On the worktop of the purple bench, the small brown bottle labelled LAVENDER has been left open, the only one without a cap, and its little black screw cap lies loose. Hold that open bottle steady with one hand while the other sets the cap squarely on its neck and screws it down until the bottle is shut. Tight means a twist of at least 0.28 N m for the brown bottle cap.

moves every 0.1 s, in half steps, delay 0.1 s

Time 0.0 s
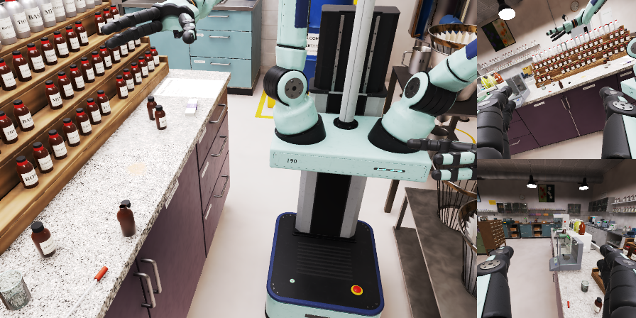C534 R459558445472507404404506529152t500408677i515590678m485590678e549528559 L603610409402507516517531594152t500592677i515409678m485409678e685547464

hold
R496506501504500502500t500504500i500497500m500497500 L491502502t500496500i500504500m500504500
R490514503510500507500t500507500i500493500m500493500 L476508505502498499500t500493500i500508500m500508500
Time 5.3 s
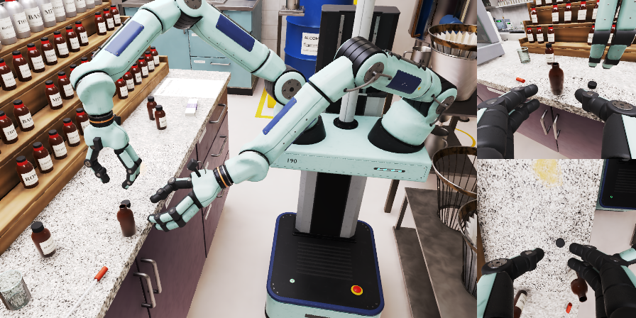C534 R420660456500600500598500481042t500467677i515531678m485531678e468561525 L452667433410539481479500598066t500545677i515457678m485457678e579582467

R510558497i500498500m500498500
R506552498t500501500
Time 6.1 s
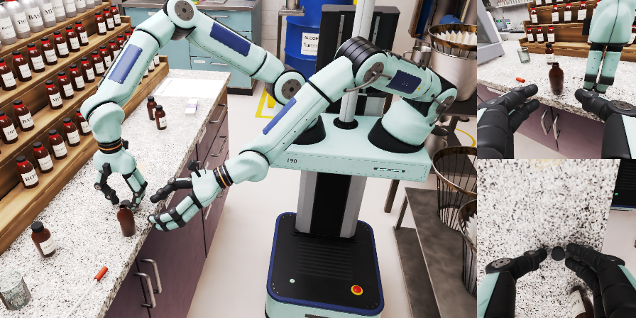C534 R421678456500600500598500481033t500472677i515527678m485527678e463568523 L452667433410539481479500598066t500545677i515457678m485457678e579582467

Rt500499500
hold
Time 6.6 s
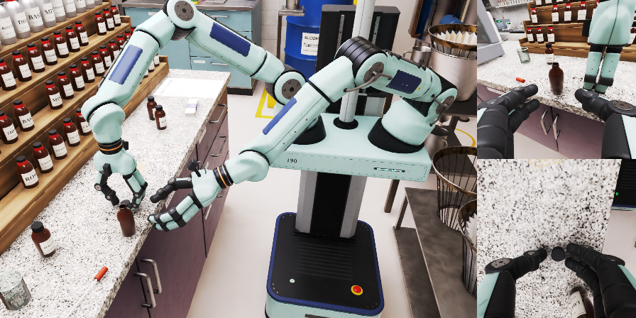C534 R421678456500600500598500481033t500472676i515527678m485527678e462569523 L452667433410539481479500598066t500545677i515457678m485457678e579582467

Rt500504500i500496500m500496500
Rt500504500i500496500m500496500
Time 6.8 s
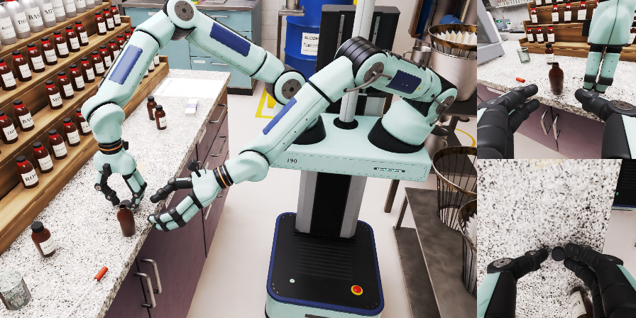C534 R421678456499600500598500481028t500474676i515524678m485524678e462569523 L452667433410539481479500598066t500545677i515457678m485457678e579582467

R503506500t500504500i500496500m500496500
Rt500504500m500496500
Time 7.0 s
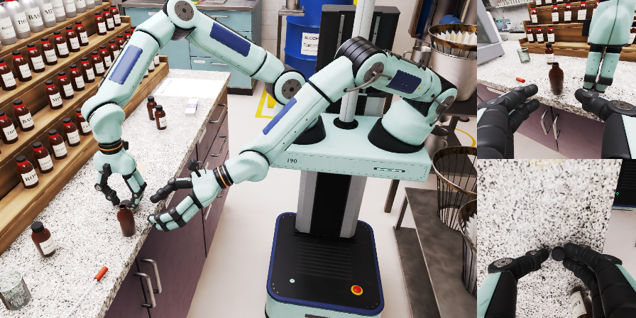C534 R421678456499600500598501481024t500476676i515522678m485522678e462568523 L452667433410539481479500598066t500545677i515457678m485457678e579582467

Rt500504500i500496500m500496500
Rt500504500i500496500m500496500
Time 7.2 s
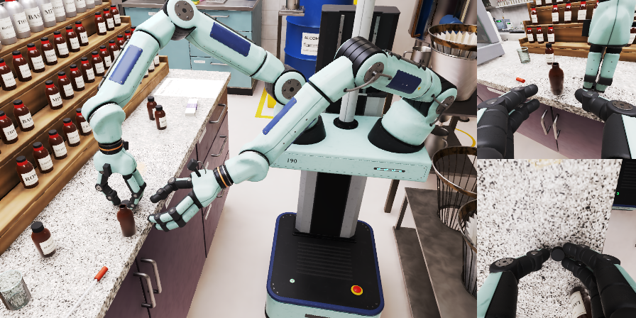C534 R421678455499600500598501481021t500477676i515521678m485520678e463568523 L452667433410539481479500598066t500545677i515457678m485457678e579582467

Rt500504500m500496500
Rt500499500i500496500m500496500
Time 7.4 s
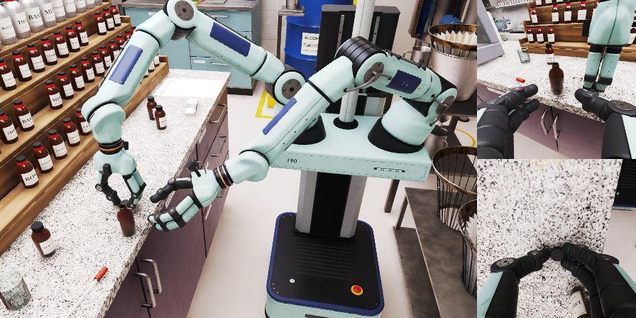C534 R421678456499600500598501481018t500478677i515519678m485518678e463568523 L452667433410539481479500598066t500545677i515457678m485457678e579582467

Rt500502499i500499500m500499500
Rt500506498i500497499m500498499
Rt500511497i500496498m500496498
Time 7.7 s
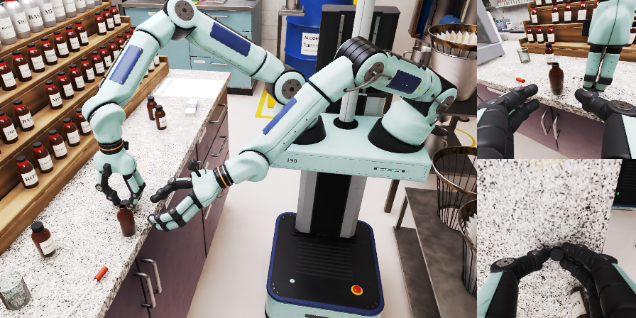C534 R421678455499600500598501481018t500477677i515517678m485517678e463568523 L452667433410539481479500598066t500545677i515457678m485457678e579582467

Rt500511497i500495498m500495498
Ri500494498m500494498
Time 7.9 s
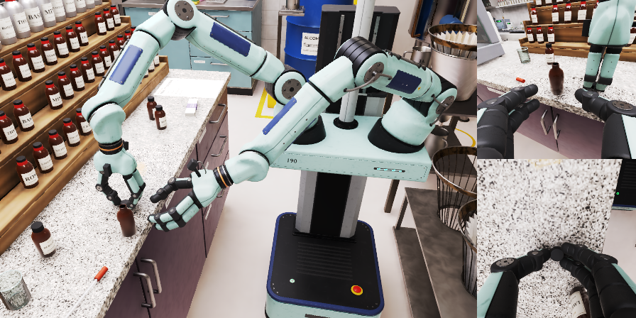C534 R421678455499600500598501481016t500479676i515518678m485517678e463568523 L452667433410539481479500598066t500545677i515457678m485457678e579582467

Ri500493498
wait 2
R503490500 L485506497499500506500t500496500i500504500m500504500
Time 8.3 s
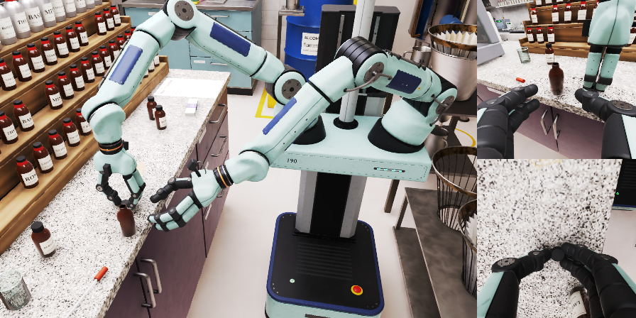C534 R421678455499600500598501481015t500480676i515517677m485517677e463568523 L452667433410539481479500598066t500545677i515457678m485457678e579582467

R503472500 L468514494496500511500t500495500i500505500m500505500
R502448496500496500500 L455520491497500515500t500495500i500505500m500505500e474562492
